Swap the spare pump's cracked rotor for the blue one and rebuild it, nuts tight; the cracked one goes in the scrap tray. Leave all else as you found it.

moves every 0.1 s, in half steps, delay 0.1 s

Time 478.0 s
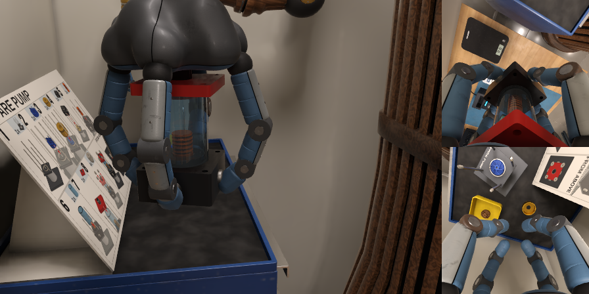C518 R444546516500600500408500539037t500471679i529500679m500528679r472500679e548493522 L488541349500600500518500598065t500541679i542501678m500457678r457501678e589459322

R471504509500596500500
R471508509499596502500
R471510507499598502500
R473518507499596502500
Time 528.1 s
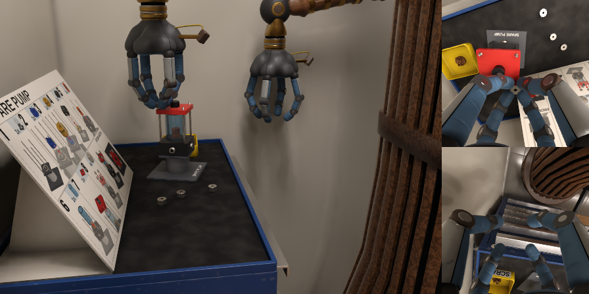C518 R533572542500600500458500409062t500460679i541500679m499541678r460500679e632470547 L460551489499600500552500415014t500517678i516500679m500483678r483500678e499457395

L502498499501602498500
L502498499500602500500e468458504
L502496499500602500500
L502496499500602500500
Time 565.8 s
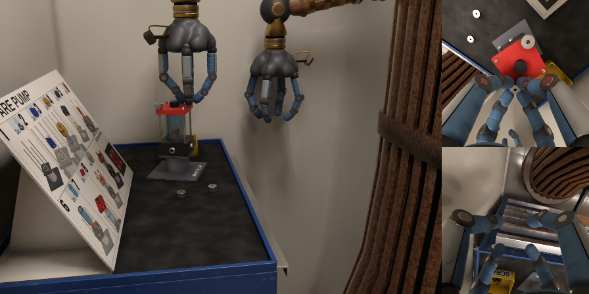C518 R533572542500600500458500409062t500460679i541500679m499541678r460500679e632470547 L477551501500600500401500515014t500517679i517500679m500483678r483500678e483436407

L503498497501600498500t500497499i495500498m500504498r504501498
L502498499501598498500t500501500i501500500m500499500r500499500
L502494499r499499500
L503492497500474500500t500501500i501500500m500499500r499500500e501502496
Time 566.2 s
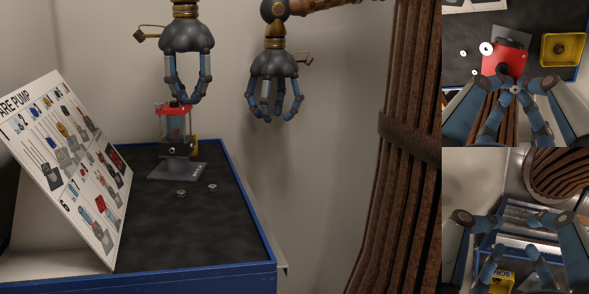C518 R533572542500600500458500409062t500460679i541500679m499541678r460500679e632470547 L477551501500600500428500569017t500518679i518500679m500481679r482500679e480430410

L503490497500418500500t500502499i502501499m500498499r498500499e510520486
L503490497500402500500t500505499i505500499m500495499r495500499e515530483
L502492499500402500500t500505500m500496500r495500500e517534484
L502496499499402502500e520538487
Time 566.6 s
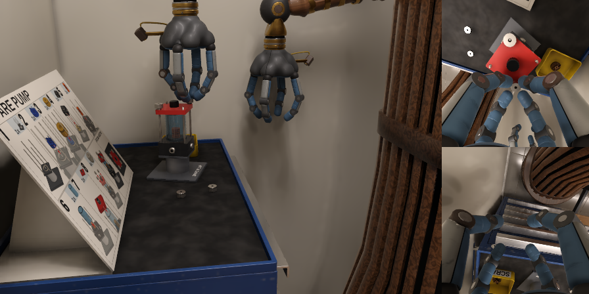C518 R533572542500600500458500409062t500460679i541500679m499541678r460500679e632470547 L477549501500600500402500519023t500522678i521500678m500479678r479500678e482433407

L504498499499400502500m500498501
L504498499500398500500e524540488
L502500499500398500500
L502500499500398500500
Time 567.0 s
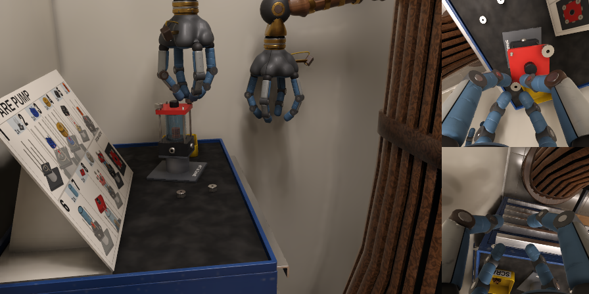C518 R533572542500600500458500409062t500460679i541500679m499541678r460500679e632470547 L477548501500600500416500445027t500524679i524500678m500477679r477500679e487442404

L502498499499398502500e529542491
L503498497499398502500
L502500499500398500500
L502500499500396500500e537544500
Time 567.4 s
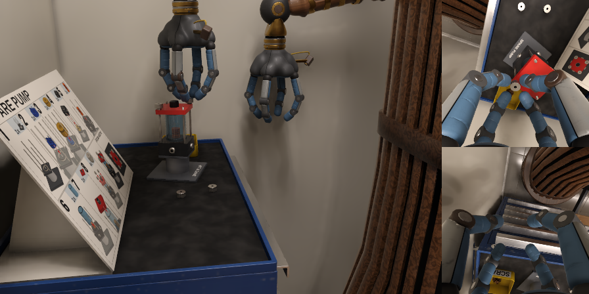C518 R533572542500600500458500409062t500460679i541500679m499541678r460500679e632470547 L477549501501600500489500401028t500524679i524500678m500476679r477500679e496455401

L502498499499394502500
L502498499499394502500e541544503
L502500499499394502500
L502500499499394502500e545542508
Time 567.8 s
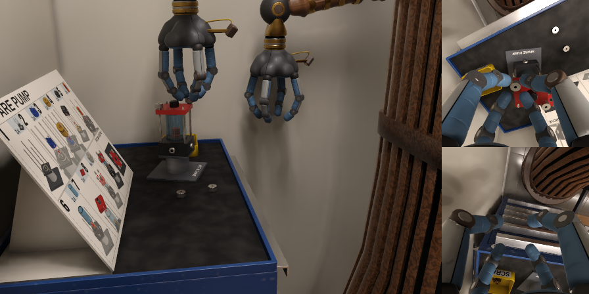C518 R533572542500600500458500409062t500460679i541500679m499541678r460500679e632470547 L477548501500600500557500418028t500524679i524500678m500476679r477500679e502462401

L504500499500392500500
L502498499500390500500e548538513
L503500497499390502500
L503498497499390502500e549534517
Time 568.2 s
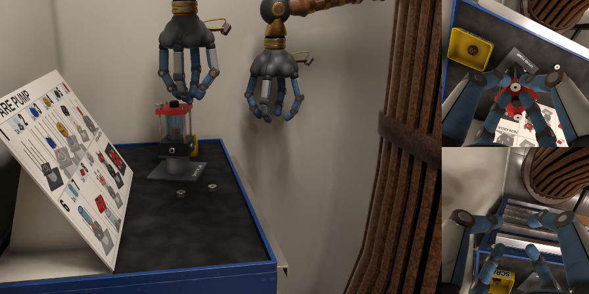C518 R533572542500600500458500409062t500460679i541500679m499541678r460500679e632470547 L477548501501600500599499486028t500524679i524500678m500476679r477500679e513471404

L504500499499390502500
L502502499499390502500e544528522
L504504499499392502500t500498500i499500500m500502500r501500500
L502506499499394502500t500495500i496500500m500505500r505500500e538522521
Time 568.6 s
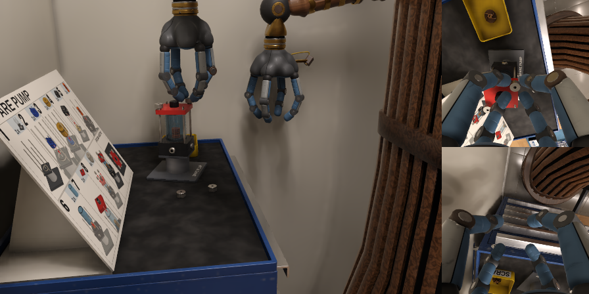C518 R533572542500600500458500409062t500460679i541500679m499541678r460500679e632470547 L477549501501600500576500565027t500524679i524500678m500477679r477500679e524478408

L502508499499394502500t500495500
L502506499499422502500t500494500i496500500m500505500r505500500
L505502497499466502500t500494500i495500500m500505500r505500500
Lt500494500m500503500r505500500
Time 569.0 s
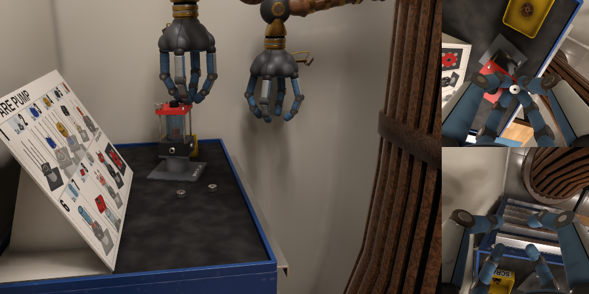C518 R533572542500600500458500409062t500460679i541500679m499541678r460500679e632470547 L477551501501600500521500598017t500518679i520500679m500481679r481500679e532483413

Lt500500499i498500500m500500499r506500500
Lt500495497i496500497m499506497r505500497
L501500498500530500500t500491494i490500494m499512493r510501493e486492492
L501500498500572500500t500487493i485500491m500517491r514500490
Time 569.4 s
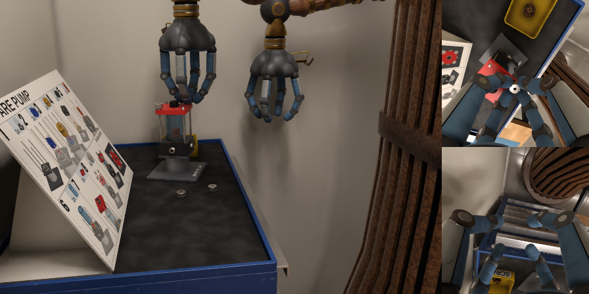C518 R533572542500600500458500409062t500460679i541500679m499541678r460500679e632470547 L477550501500600500523500597016t500517680i519500679m500482679r484500680e532483413

L501498498500598500500t500489494i486500493m500516492r514500492e464482480
L502498499500606500500t500489494i487501493m502515492r514499492
L502498499500608500500i488502493r514498492e456474478
L502498499501608498500m503515492
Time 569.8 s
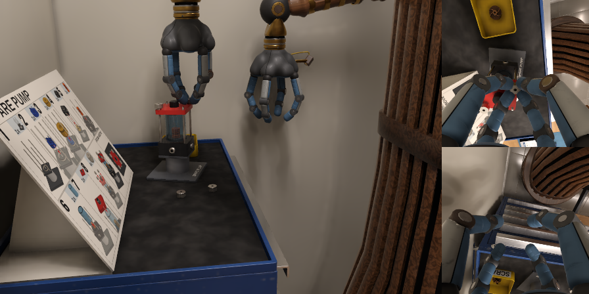C518 R533572542500600500458500409062t500460679i541500679m499541678r460500679e632470547 L477551501499600499588501548013t500516679i517499678m499483679r484501678e523478408

L502498499501608498500e451468481
L502498499501608498500
L502498499501610498500e448462484
L502498499501610498500i488503494m503515492r514498492
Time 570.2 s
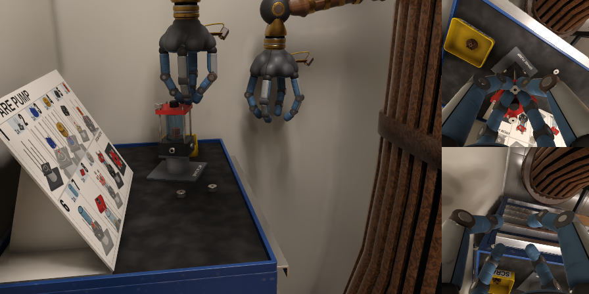C518 R533572542500600500458500409062t500460679i541500679m499541678r460500679e632470547 L477551501500600500597500478013t500516679i517499678m499483679r484500678e515473405

L502498499501608498500e449456488
L502498499500606500500
L502498499500606500500e452454495
L504498499501606498500
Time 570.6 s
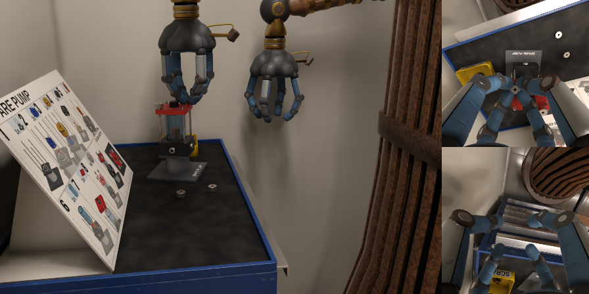C518 R533572542500600500458500409062t500460679i541500679m499541678r460500679e632470547 L477551501499600500550500413013t500516679i517500678m500483679r484500678e505464402

L504498499501606498500
L504498499501606498500e459450506
L504498499500604500500
L504498499500602500500i488503493m503515492r514497492
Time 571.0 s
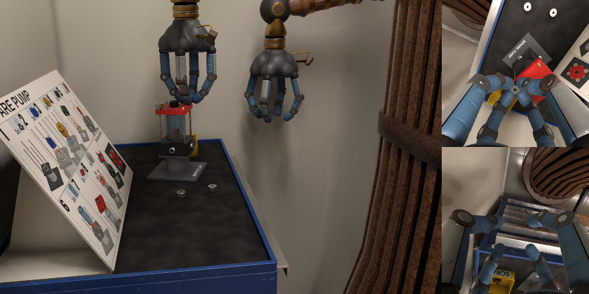C518 R533572542500600500458500409062t500460679i541500679m499541678r460500679e632470547 L477551501500600500471500404013t500516679i517500678m500483679r484500678e495454402

L504498499501602498500e466456510
L505498497501602498500
L505498497500602500500
L505498497500602500500e474456518
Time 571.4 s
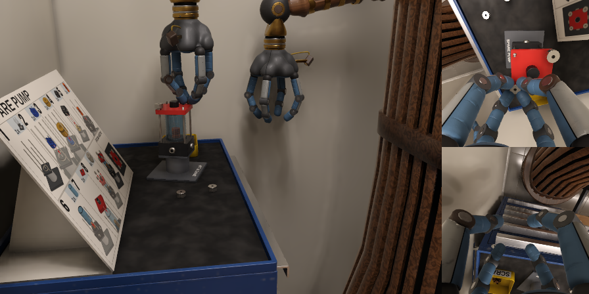C518 R533572542500600500458500409062t500460679i541500679m499541678r460500679e632470547 L477551501500600500412500452013t500516679i517500678m500483679r484500678e488444404

L503498497500602500500
L503498497500602500500
L503498497500602500500t500492496i491502496m502510495r510498495e480464520
L503498497500600500500t500498499i497500499m501503499r503499499
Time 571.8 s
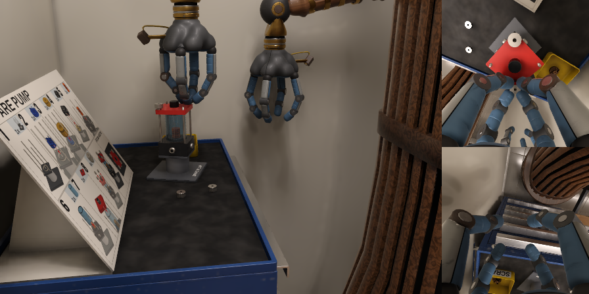C518 R533572542500600500458500409062t500460679i541500679m499541678r460500679e632469547 L477551501500600500404500528013t500516679i517501678m500484679r484500678e483435408

L503498497500596500500t500501500i500499500m499500500r499500500
L503496497500538500500i501500500m500499500e494484509
L502492499500458500500t500501499i501500499m500498499r499500499
L502488499500412500500t500501499i502501499m501498499r498500499
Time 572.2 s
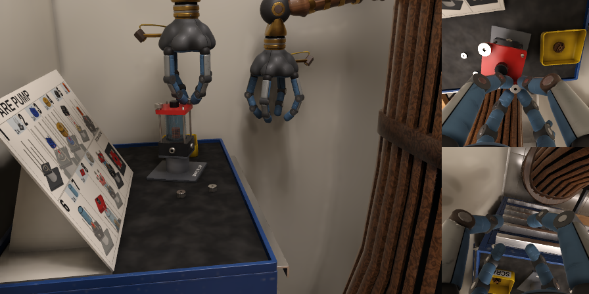C518 R533572542500600500458500409062t500460679i541500679m499541678r460500679e632470547 L477550501500600500424500565017t500519680i519500679m500482679r482500679e480429410

L501490496500402500500t500506499i505500499m500495499r494500499e513530481
L503494497500402500500i506500500m500495500r494500500e514530485
L502496499500400500500t500504500i503500501
L502498499500398500500r498500501
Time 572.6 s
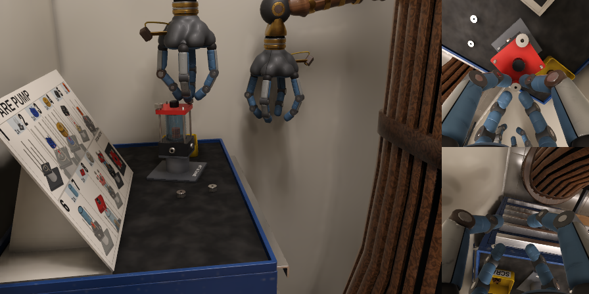C518 R533572542500600500458500409062t500460679i541500679m499541678r460500679e632470547 L477549501500600500401500487027t500524679i524500678m500477678r477500678e484437406

L502500499499398502500e524540488
L502500499499400502500
L504498499500400500500
L502498499500398500500e529540491
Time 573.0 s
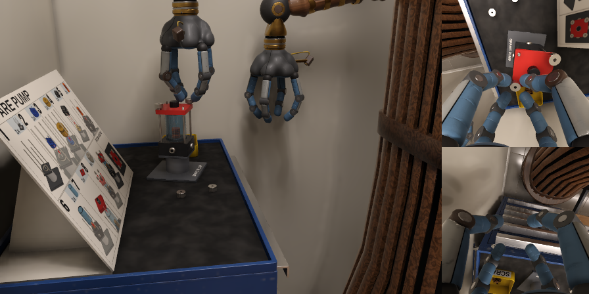C518 R533572542500600500458500409062t500460679i541500679m499541678r460500679e632470547 L477549501500600500431500428028t500524679i524500679m500476679r476500679e488444403

L502498499499398502500
L502498499499396502500
L504500499500394500500e538546498
L502500499500394500500
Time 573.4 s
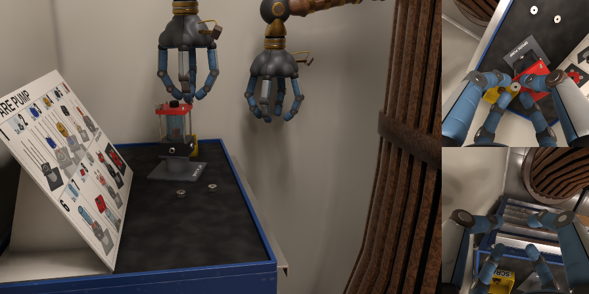C518 R533572542500600500458500409062t500460679i541500679m499541678r460500679e632470547 L477549501501600500514500401028t500524679i523500679m500476679r476500679e498457401

L501500498499394502500
L503500497499394502500e543542503
L505498497499394502500
L502498499499392502500
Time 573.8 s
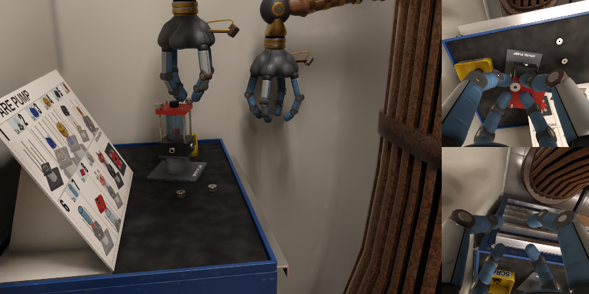C518 R533572542500600500458500409062t500460679i541500679m499541678r460500679e632470547 L477549501501600500575500434028t500524679i523500679m500476679r476500679e505464402

L504500499499390502500e548540515
L502500499499390502500
L502498499499390502500e547534517
L502500499499390502500
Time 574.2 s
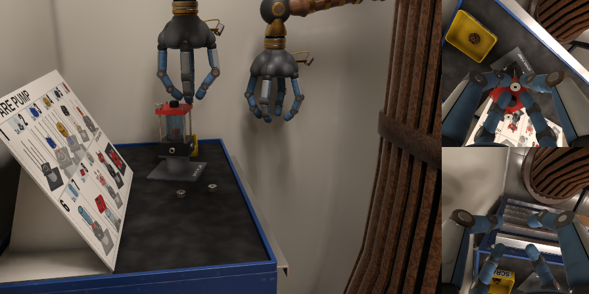C518 R533572542500600500458500409062t500460679i541500679m499541678r460500679e632470547 L477549501501600500599500512028t500524679i523500679m500476679r476500679e516473405

L502502499499392502500e544528520
L503504497499392502500t500497500i498500500m500502500r502500500
L502506499501394502500t500495500i496500500m500504500r504500500e540522521
L504510499501398502500t500495500i495500500r505500500
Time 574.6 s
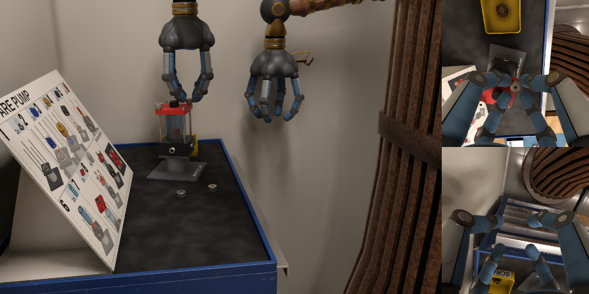C518 R533572542500600500458500409062t500460679i541500679m499541678r460500679e632470547 L477549501501600500558500582026t500523679i523500679m500477679r477500679e526480409

L502506499499430502500t500495500i495500500m500505500r505500500
Lt500495500i495500500m500505500r505500500
L502498499500496500500t500495500i500499500m500505500r505500500
L503498497t500500499m500501500r505500500
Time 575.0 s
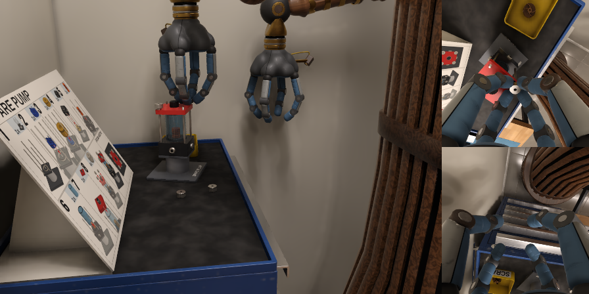C518 R533572542500600500458500409062t500460679i541500679m499541678r460500679e632470547 L477551501500600500520500598016t500517679i518500679m500482679r482500679e531482412

L503498497499504502500t500497498i494500497m500505497r504500497
L502500499499538502500t500492495i488500494m500510494r509500494e486492492
L502500499502580501500i487500494m500511494r510500494
L502498499500602500500t500492496m500511494r510500494e462480479
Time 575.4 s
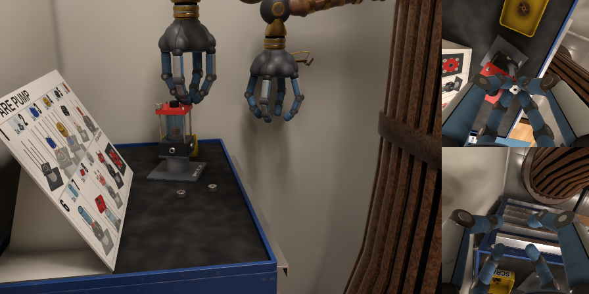C518 R533572542500600500458500409062t500460679i541500679m499541678r460500679e632470547 L477551501500600500539500592014t500517679i517500678m500483679r483500678e530482412

L502498499500606500500t500491495i488501494m500512493r512500493
L502498499501608498500t500490495i486501493m500515492r514500492e454472479
L502498499501610498500m501514492
L502498499501610498500e449466480
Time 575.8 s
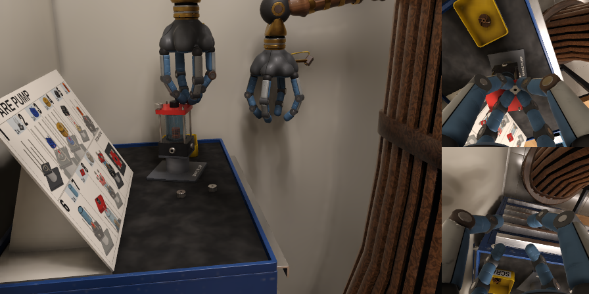C518 R533572542500600500458500409062t500460679i541500679m499541678r460500679e632470547 L477551501500600500594500534013t500516679i516500678m499483678r483500678e522477407

L502496499500612500500
L502496499500612500500e446458485
L502498499501608498500
L502498499501606498500e450456493
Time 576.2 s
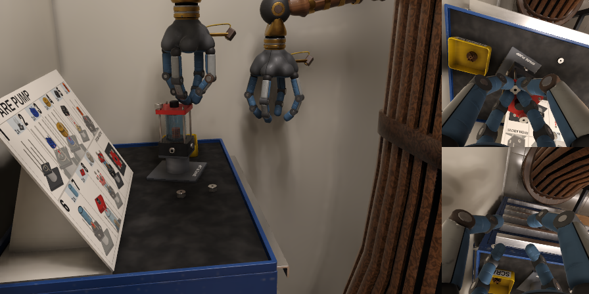C518 R533572542500600500458500409062t500460679i541500679m499541678r460500679e632470547 L477551501499600500588501452013t500516679i516500679m500483678r483500678e511470403

L502498499500606500500
L502498499500608500500
L502498499501608498500e452452502
L502498499501606498500
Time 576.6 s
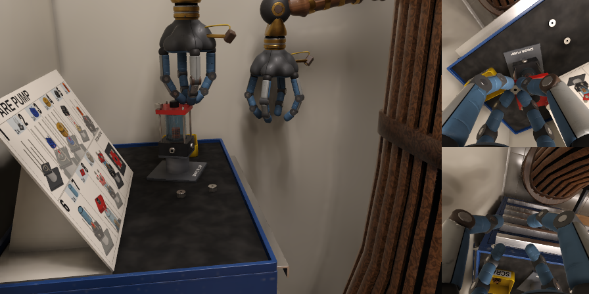C518 R533572542500600500458500409062t500460679i541500679m499541678r460500679e632470547 L477551501499600500525500403013t500516679i516500679m500483678r484500678e501460402

L502498499500604500500
L502498499500604500500e464452509
L502498499500602500500
L502498499500602500500
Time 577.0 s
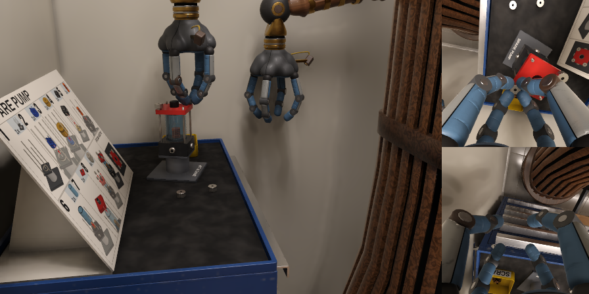C518 R533572542500600500458500409062t500460679i541500679m499541678r460500679e632470547 L477551501500600500448500415013t500516679i517500679m500483678r484500678e492450403

L502496499500602500500e470456513
L502498499500602500500
L502498499501602498500
L503498497501602498500e477458517
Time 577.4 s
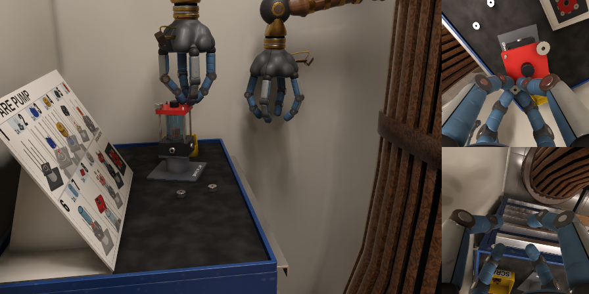C518 R533572542500600500458500409062t500460679i541500679m499541678r460500679e632470547 L477551501500600500401500485013t500516679i517500679m500483678r484500678e485438406

L505498497500602500500
L504498499500600500500t500494497i492501496m500508496r508499496
L502498499500598500500t500499500i499500500m500501500r501500500e483466518
L503496497500584500500t500501500i501500500m500499500r499500500
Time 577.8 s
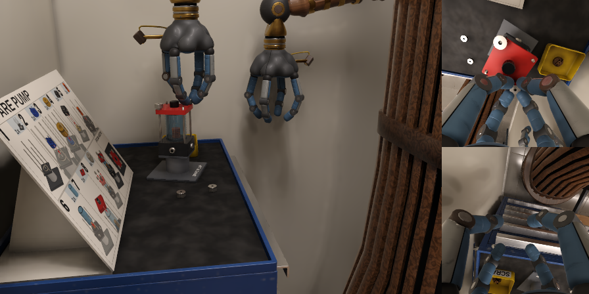C518 R533572542500600500458500409062t500460679i541500679m499541678r460500679e632470547 L477551501500600500414500550014t500516679i517500679m500483678r484500678e481432409

L503494497500516500500t500501500i501500500m500499500r499500500
L502490499501442498500t500501499i502501499m500498499r499500499e507516488
L503490497502406501500t500502499i502500499m500498499r498500499e513526483
L503492497500400500500t500506499i505500499m500495500r495500500e515530481
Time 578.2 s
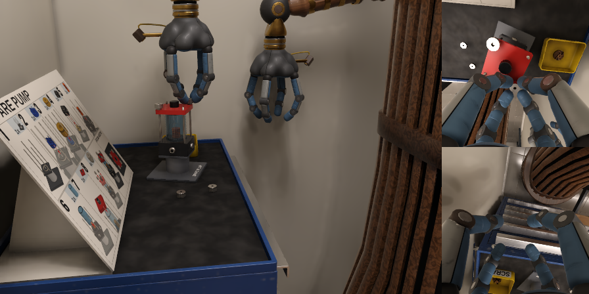C518 R533572542500600500458500409062t500460679i541500679m499541678r460500679e632470547 L477549501500600500407500537018t500519679i519500679m500481678r482500678e481431408

L504494499500402500500t500505500e518536486
L502496499500400500500r496500501
L502498499499398502500e522538487
L502500499499398502500
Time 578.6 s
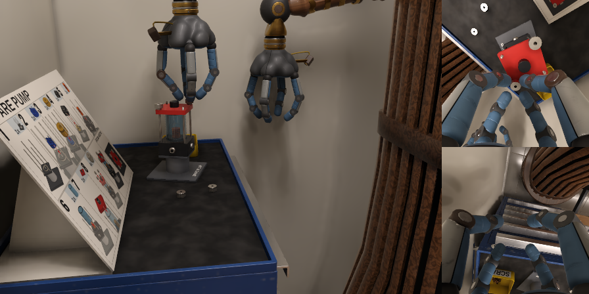C518 R533572542500600500458500409062t500460679i541500679m499541678r460500679e632470547 L477549501500600500404500471027t500523679i524500678m500477678r477500679e484438405

L502500499500400500500
L503500497500398500500e527542491
L503498497500398500500
L502498499499398502500
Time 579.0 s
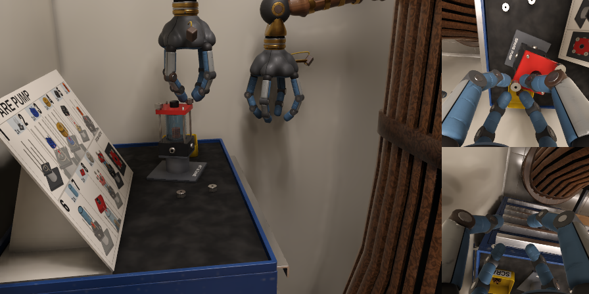C518 R533572542500600500458500409062t500460679i541500679m499541678r460500679e632470547 L477549501500600500452500412027t500524679i524500678m500476679r477500679e490447403

L502500499499396502500e534544497
L502500499499394502500
L502498499500394500500e539544500
L502498499500394500500
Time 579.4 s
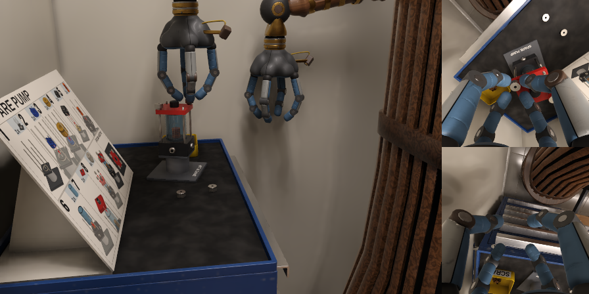C518 R533572542500600500458500409062t500460679i541500679m499541678r460500679e632470547 L477549501500600500530500404027t500524679i524500678m500476679r477500679e498457401

L502498499499394502500
L504500499499394502500e545542508
L504500499499392502500
L502500499499390502500e548538513
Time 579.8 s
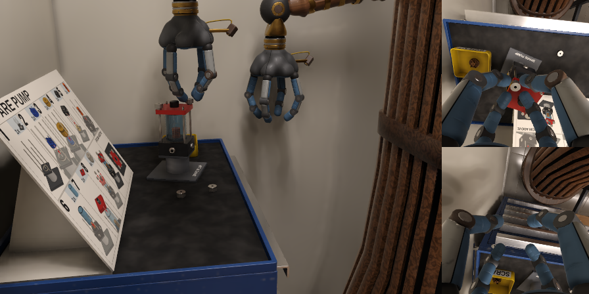C518 R533572542500600500458500409062t500460679i541500679m499541678r460500679e632470547 L477549501501600500590499456027t500524679i524500678m500476679r477500679e508467402

L503500497499390502500
L503498497499390502500e547534517
L504500499499390502500
L502502499499392502500e544528520
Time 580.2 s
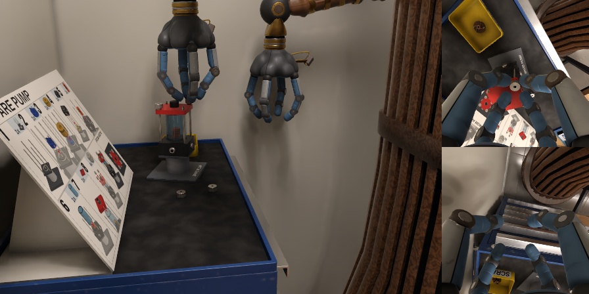C518 R533572542500600500458500409062t500460679i541500679m499541678r460500679e632470547 L477549501501600500592500538027t500524679i524500678m500476679r477500679e519475406

L502506499499394502500t500496500i496500500m500504500r504500500
L502508499501394502500t500495500r505500500e540522521
L502508499501404502500t500495500i496500500m500504500r505500500e533516517
L502504499499442502500t500495500i496500500m500505500r506500500
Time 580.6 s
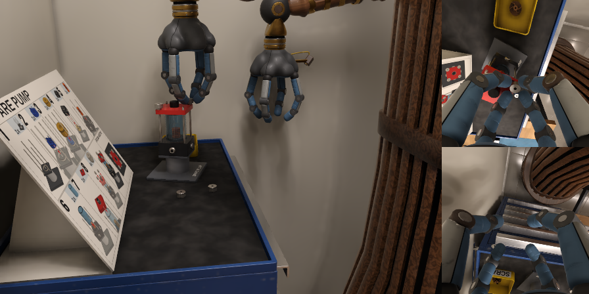C518 R533572542500600500458500409062t500460679i541500679m499541678r460500679e632470547 L477551501500600500536500593021t500520679i521500679m500479679r480500679e528481410

Lt500495500i496500500m500505500r505500500
Lt500501500i496500500m500505500r503500500
Lt500497498i497500498m500503498r504500497
L503500497500512500500t500493496i492500495m500509494r510500494
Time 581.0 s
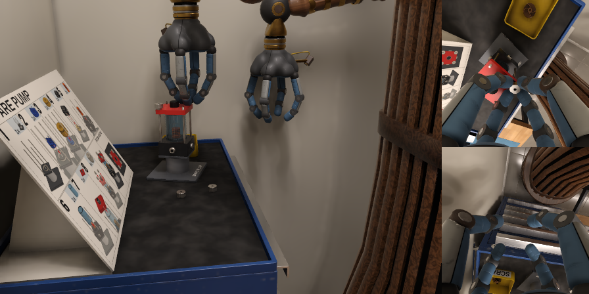C518 R533572542500600500458500409062t500460679i541500679m499541678r460500679e632470547 L477551501500600500520500598017t500519679i519500679m500482680r482500680e531482412

L502500499500550500500t500489495i488500493m500513492r515499492
L502498499500588500500t500490495e469486483
L502498499502604501500r513499493
L501498498502608501500m501512494e456474478
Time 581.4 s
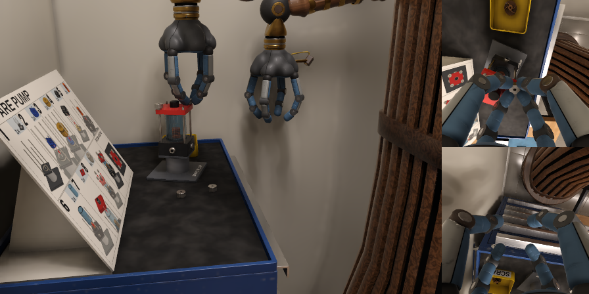C518 R533572542500600500458500409062t500460679i541500679m499541678r460500679e632470547 L477551501500600500561500579014t500516679i518499678m499482678r484501679e528481410

L501498498500608500500t500492496m503512494
L501498498500610500500i490503494m505511494r512497493e449466482
L502498499501612498500i490504495m507510495
L502498499501612498500m505511494r512496494e446460484
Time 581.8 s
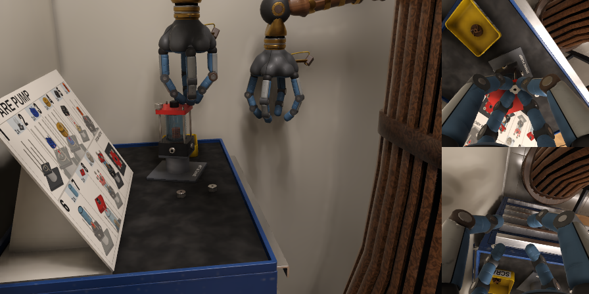C518 R533572542500600500458500409062t500460679i541500679m499541678r460500679e632470547 L477551501499600500600501508014t500516679i518498678m498483678r484502679e518475405

L502498499501612498500
L502498499501610498500
L504498501501606498500e448456494
L504498501500606500500
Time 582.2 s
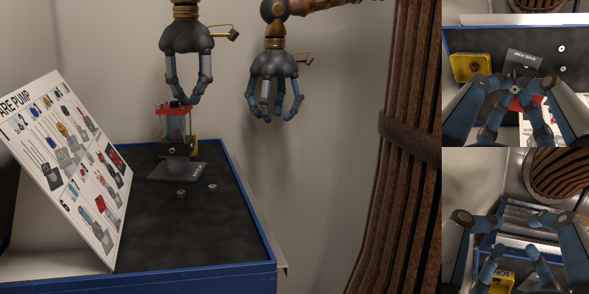C518 R533572542500600500458500409062t500460679i541500679m499541678r460500679e632470547 L477551501500600500572500431014t500516679i518499678m499483679r484501679e508466402

L504498499500606500500i489504494r511495494
L504498499501606498500e456450503
L504498499501606498500
L504498499501606498500
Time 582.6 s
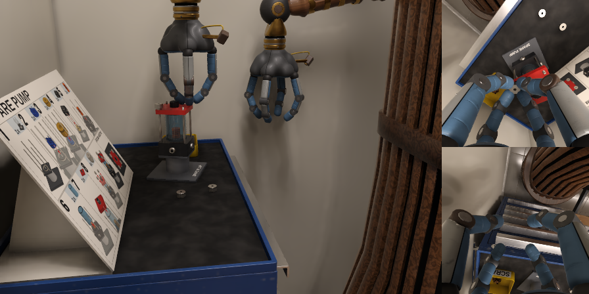C518 R533572542500600500458500409062t500460679i541500679m499541678r460500679e632470547 L477551501499600500500500400014t500516679i518500678m500483679r484501679e497456402

L504498499501604498500e464454511
L505498497500602500500
L505498497500602500500
L505498497500602500500
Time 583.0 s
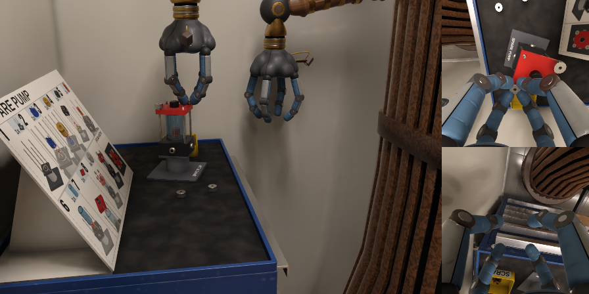C518 R533572542500600500458500409062t500460679i541500679m499541678r460500679e632470547 L477551501499600500429500430014t500516679i517501678m500483678r484500679e489446403

L505498497500602500500e473456517
L503498497498602499500
L503498497498600499500
L503498497501600498500e481462518
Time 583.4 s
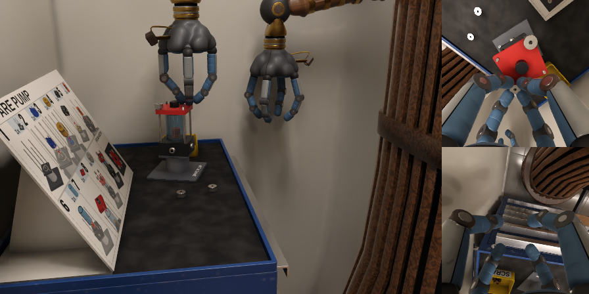C518 R533572542500600500458500409062t500460679i541500679m499541678r460500679e632470547 L477551501499600500400499500014t500516679i518501678m500483678r484500679e484437407

L503498497501600498500i490502494
L503498497500600500500
L503498497500598500500t500495497i494501497m502506497r507498496e487468519
L503498497500598500500t500499500i499502500m501501500r501499500
